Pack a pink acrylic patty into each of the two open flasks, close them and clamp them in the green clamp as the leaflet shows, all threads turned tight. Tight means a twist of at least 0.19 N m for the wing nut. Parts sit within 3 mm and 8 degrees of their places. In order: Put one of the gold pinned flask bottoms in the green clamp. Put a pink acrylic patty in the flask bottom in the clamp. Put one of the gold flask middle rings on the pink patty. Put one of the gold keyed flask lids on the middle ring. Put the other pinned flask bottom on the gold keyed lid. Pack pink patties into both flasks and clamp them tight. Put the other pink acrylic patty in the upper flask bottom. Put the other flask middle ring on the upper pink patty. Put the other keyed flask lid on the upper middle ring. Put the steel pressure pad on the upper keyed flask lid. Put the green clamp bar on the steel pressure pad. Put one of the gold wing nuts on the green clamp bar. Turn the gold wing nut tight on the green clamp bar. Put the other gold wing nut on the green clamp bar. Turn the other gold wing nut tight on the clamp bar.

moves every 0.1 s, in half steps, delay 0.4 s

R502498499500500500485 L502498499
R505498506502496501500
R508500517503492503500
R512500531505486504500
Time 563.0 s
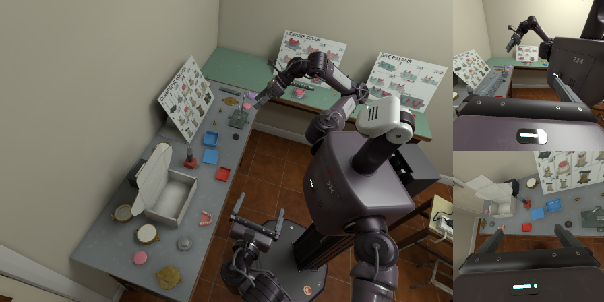C551 R546671455435573481517539591110e656659467 L540660333538507592592502462110e587676231

R516498544507476504500 L504500501
R520498554510472507500
R521500558510470507500
R523498559511470505500
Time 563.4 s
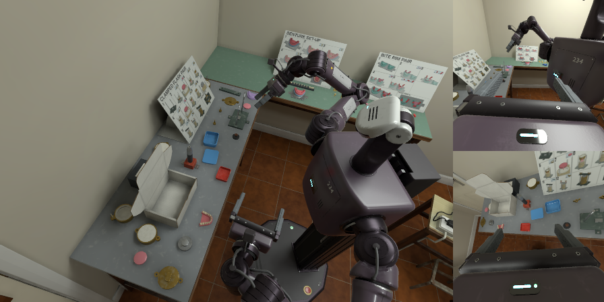C551 R547671458434573479512537592110e657659466 L540660333538507592592502462110e587676231

R523498559512470508500
R523500559512468508500
R523500559512468508500 L502498499
R521498558512468508500
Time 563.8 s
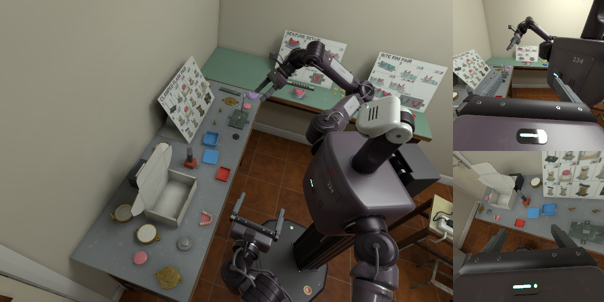C551 R551671470437572470490530595095e659655464 L540660333538507592592502462110e587676231

R521498558513468506500
R523500559513470506500
R523500559510470507500
R523498559510468507500
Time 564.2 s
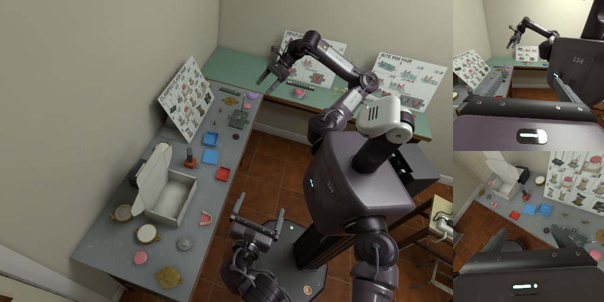C551 R556671485442571461463519591095e655640464 L540660333538507592592502462110e587676231

R523500559512468508500
R522500554512470508500
R520500547511474505500e429456494
R517498536507482504500e451476496
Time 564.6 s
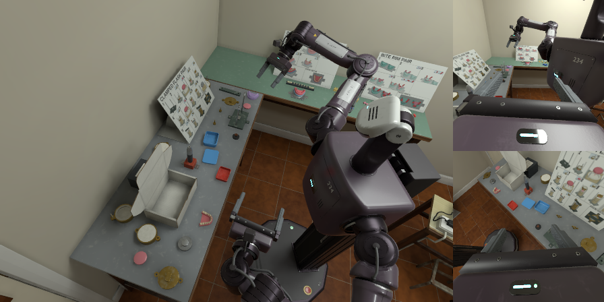C551 R561671498449572453441510580095e641621464 L540660333538507592592502462110e587676231

R514498523505488504500e471490500
R509498511504492501500e485496502
R505498504
hold
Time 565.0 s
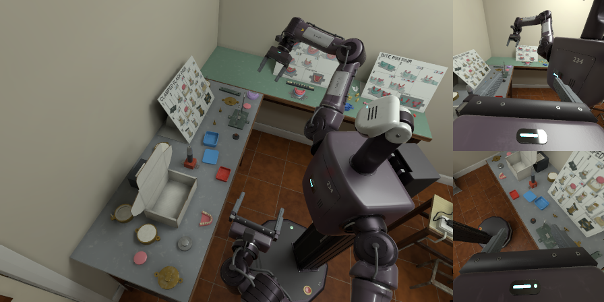C551 R565671509455574449426502568095e626611463 L540660333538507592592502462110e587676231

hold
hold
hold
hold
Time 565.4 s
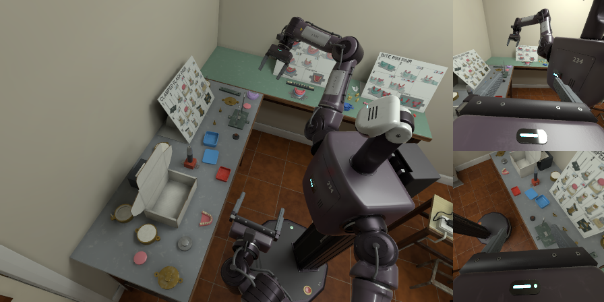C551 R566671511457574449424500565095e623610463 L540660333538507592592502462110e587676231

R503498497
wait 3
B500498501
B498493503
B497486506
B495479510
B494472513
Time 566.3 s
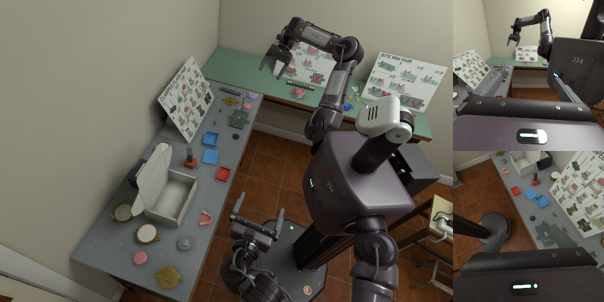C551 R566671511457574449424500565095e624610463 L540660333538507592592502462110e587676231

B492466516
B491461518
B490455520
B490450523
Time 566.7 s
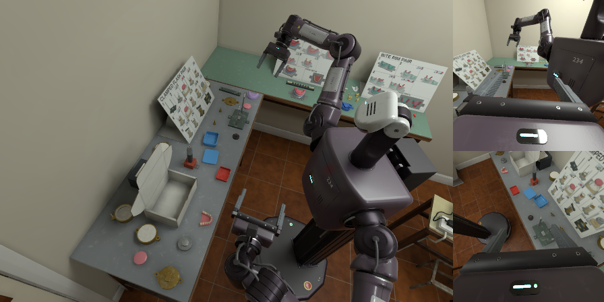C551 R563671516458575448423500563095e623610469 L542660338536507593593502464110e590676236

B489447525
B488444526
B488441527
B488439528
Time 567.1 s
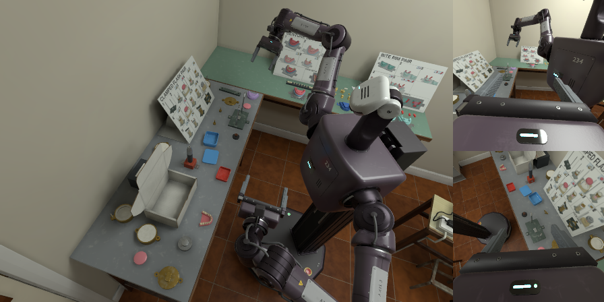C551 R555671533461574445418500558095e617610491 L546660354529507595596502470110e601676257

B487438528
B487438528
B487439528
B487440528
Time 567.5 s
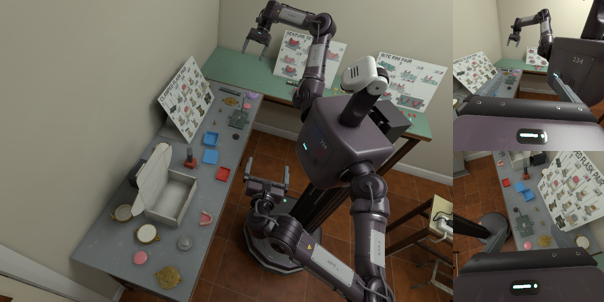C551 R544671553466574442414500551095e608610516 L549660374521507597598502479110e612676282

B488442527
B489446525
B489450523
B490454521
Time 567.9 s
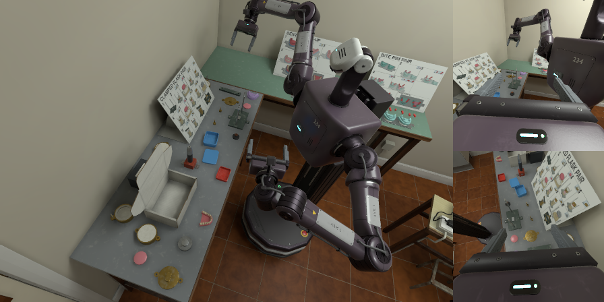C551 R531671571471574440410500544095e600610536 L551660392514507599599502486110e620676302

B491459519
B492464516
B493470514
B495477511
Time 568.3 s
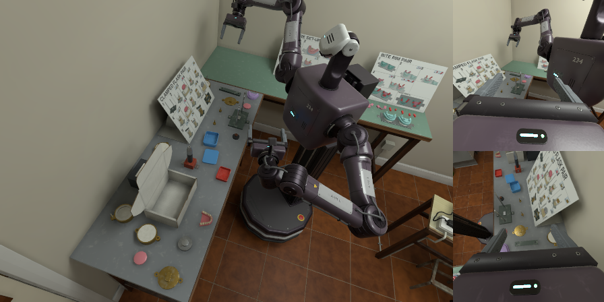C551 R518671587476574438407500537095e589610558 L551660410506507600600502494110e627676326

B497484508
B498490504
hold
hold
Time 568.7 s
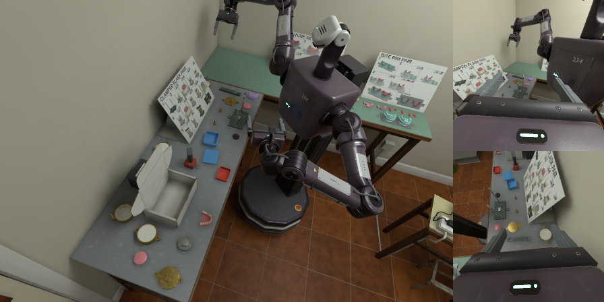C551 R508672597479574436405500532095e580610574 L550660423501507600600502499110e631676345

R500516500
R493538504
R483566508
R476586510
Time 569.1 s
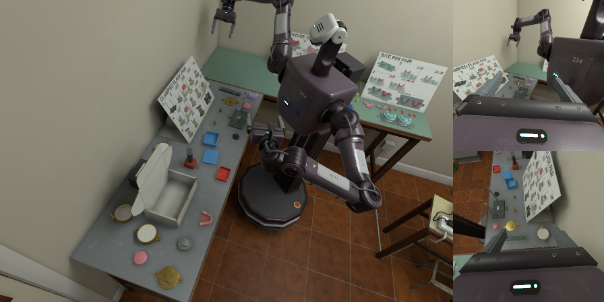C551 R507671599479574436405500531095e579610576 L550660424500507600600502500110e632676348

R474596509
R474598509e480550532
R475598507
R475598507
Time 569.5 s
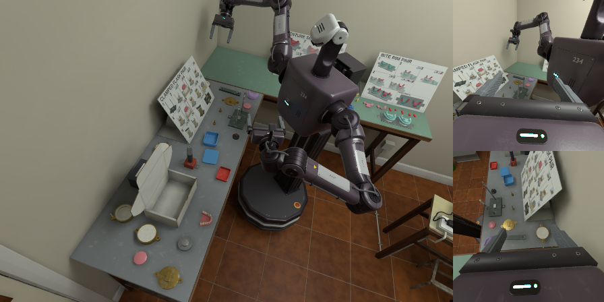C551 R504682599479574436405500531095e577614580 L550660424500507600600502499110e631676348

R475600507
R474600509
R474600509
R475598507
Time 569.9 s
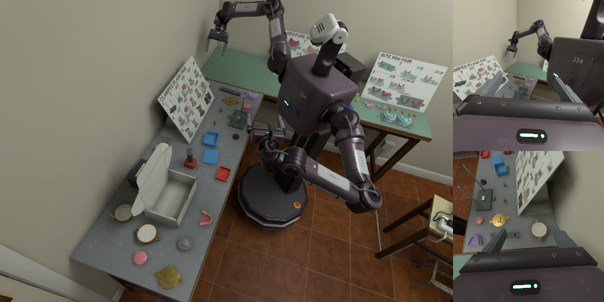C551 R497707602479574436405501531095e570629589 L550660424500507600600502500110e631676348

R480590498
R484578491
R491554487
R497532489
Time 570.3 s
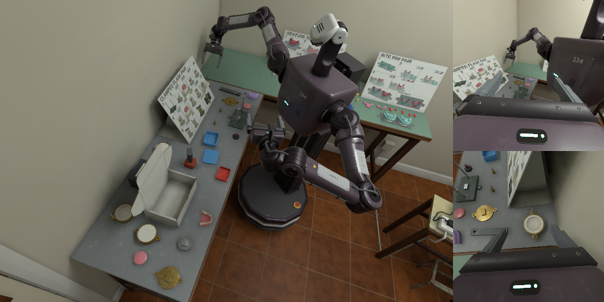C551 R491730604479574436405501531095e561644592 L550660424500507600600502500110e632676348

R500514492
hold
hold
hold
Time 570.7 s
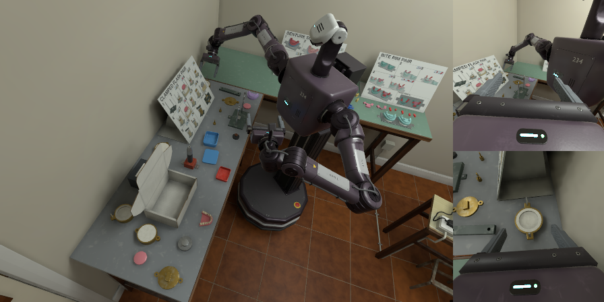C551 R488743602479574436405500531095e557652592 L550660424500507600600502500110e632676348

hold
hold
R502498501
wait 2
R499510487499498502500
R496524476
R493536467500498500500
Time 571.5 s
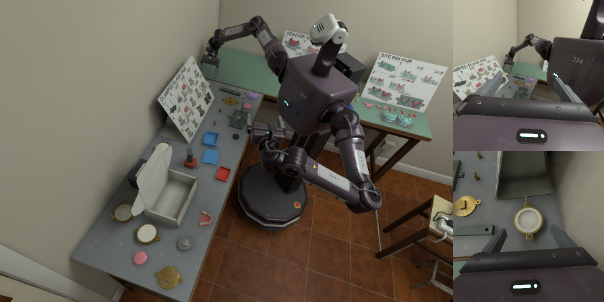C551 R487744602479574436405500532095e557652592 L550660424500507600600502500110e632676348

R492540462
R493534467
R496522476
R501510490
hold
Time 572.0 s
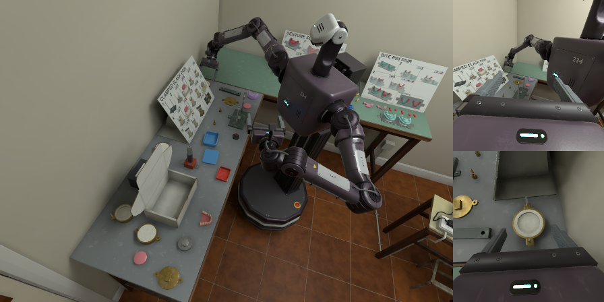C551 R486749597480574436405500530095e556655593 L550660424500507600600502499110e632676348

hold
R502498499500500500460
R502498499500500500460
R502498499500500500460
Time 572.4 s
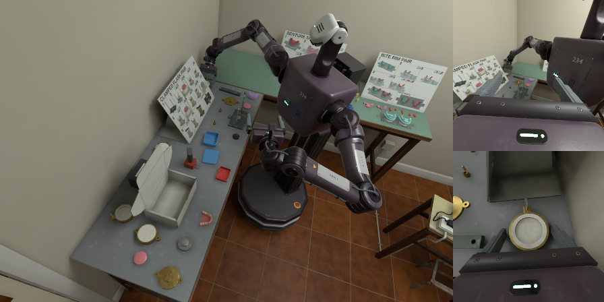C551 R484755592480574436405500530095e556657592 L550660424500507600600502499110e632676348

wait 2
R502498501500500500460
R502498501500500500490
R502498501500500500490
R502498499500500500490
hold
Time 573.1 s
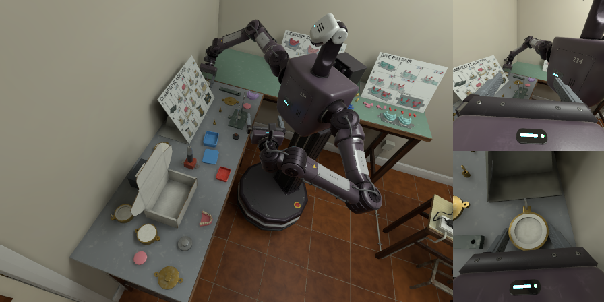C551 R484755592480574436405500530080e555657592 L550660424500507600600502500110e632676348

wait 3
R502478499
R502456499
R502426501499506502500
R500400500499514502500
R499388502500518500500
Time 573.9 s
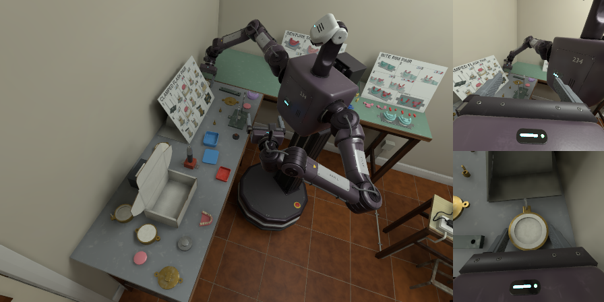C551 R485754592480574436405500530080e556656592 L550660425500507600600502499110e632676348

R500388500498520499500
R498388499498520501500e552464500
R498388501499520502500e551470498
R499388502500520500500
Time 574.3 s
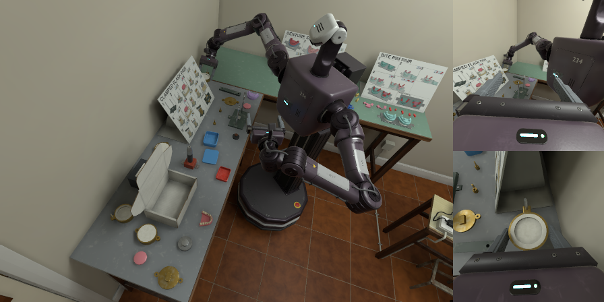C551 R484734593474575439408500539080e565646594 L550660424500507600600502499110e632676348

R500390500498520499500
R500398500498520501500
R500410500499518502500
R500434500500512500500
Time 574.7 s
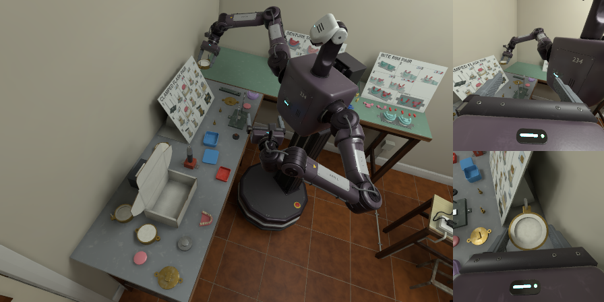C551 R483714593466575443414500551080e575639593 L550660424500507600600502499110e632676348

R502458501500506500500
R502478501
R502490501499502502500
hold
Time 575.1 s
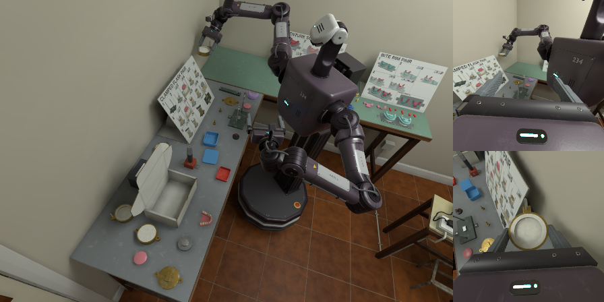C551 R483693593458574448422500563080e584633591 L550660424500507600600502499110e631676348

hold
hold
B501502498
B502508495
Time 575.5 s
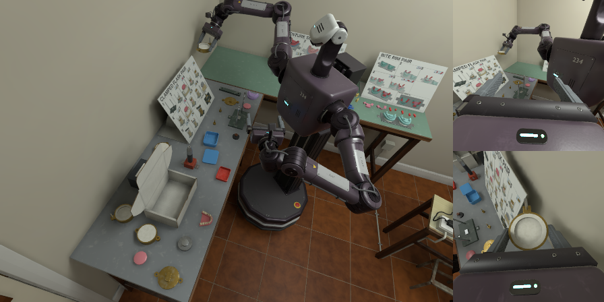C551 R483689593456574449424500565080e585631590 L550660424500507600600502499110e631676348

B503514492
B505520488
B507526484
B509532481
R503496497 B510537478
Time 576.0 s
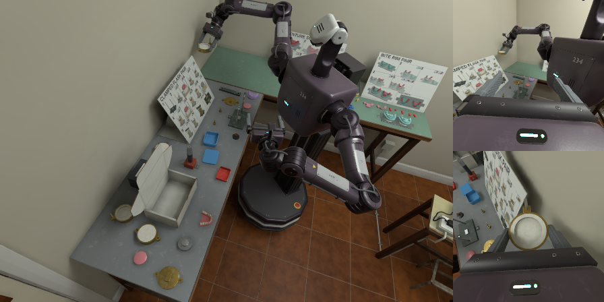C551 R483690594456574449424500565080e586631589 L550660424501507600600502499110e631676346

B511542475
B512546472
B514550470
B515554467
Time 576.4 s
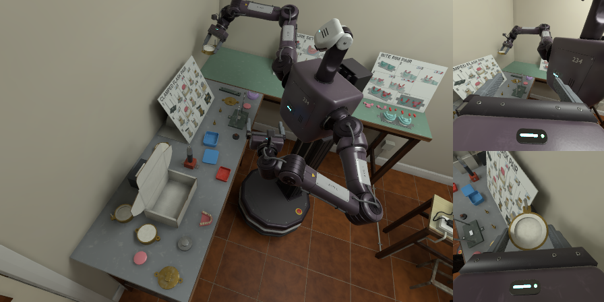C551 R492689588454574452427500569080e594631579 L550660416506507600600502494110e627676335

B516557465
B517560463
B518563462
B519565460
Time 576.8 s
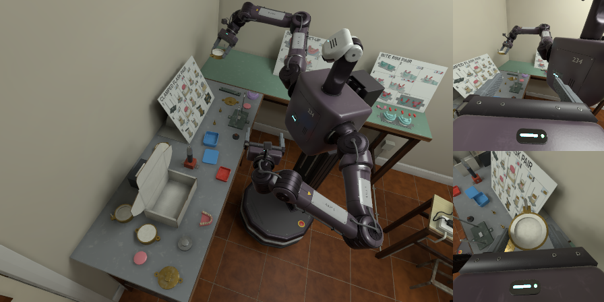C551 R507689577449574456434500576080e610631555 L548660400515507599599502484110e616676308

B519567459
B519568458
B520569458
B520569458
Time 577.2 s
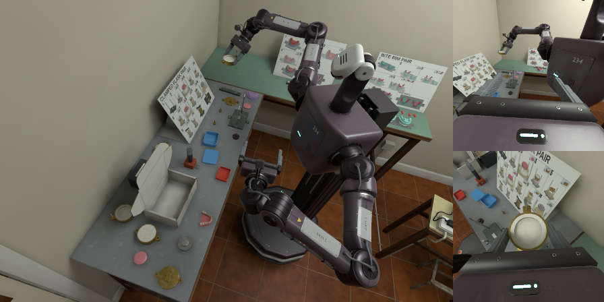C551 R524689561444574462444500583080e624631527 L544660381527507596596502473110e600676282

B519569458
B519568458
B519566460
B519565461
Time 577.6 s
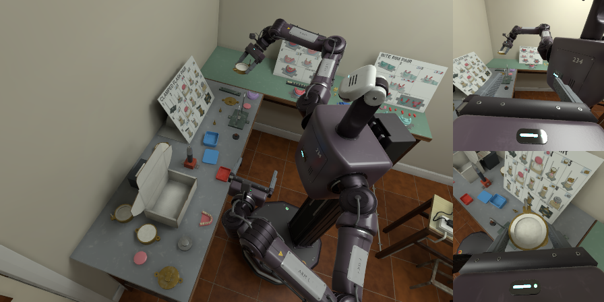C551 R539689545440574469454500589080e633631504 L538660363538507592593502462110e585676261

B518563462
B517560463
B516557465
B515553468
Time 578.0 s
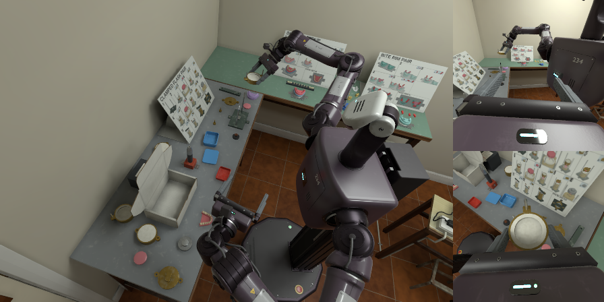C551 R553689524437574477465499594080e641631471 L529660343549507587587502451110e563676237

B513548470
B512544473
B511540476
B509535479
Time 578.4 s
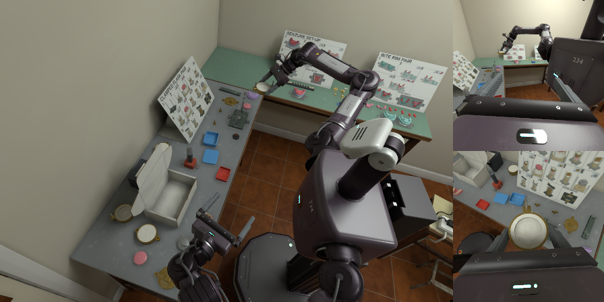C551 R564689501435574485477499597080e645631435 L518660326560507580580502440110e535676214

B508530481
B506525485
B505519489
B503513492
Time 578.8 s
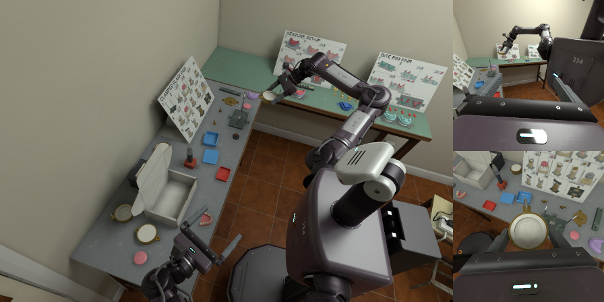C551 R570689486434574491485499599080e645631415 L509660315566507575575502434110e518676203

B502507496
hold
hold
hold
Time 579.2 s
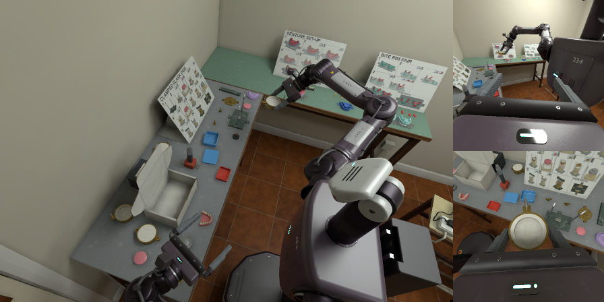C551 R572689479433574493489499599080e644631407 L505660310569507572572502431110e511676199

hold
hold
R496510505500504500500
R493530519500508500500
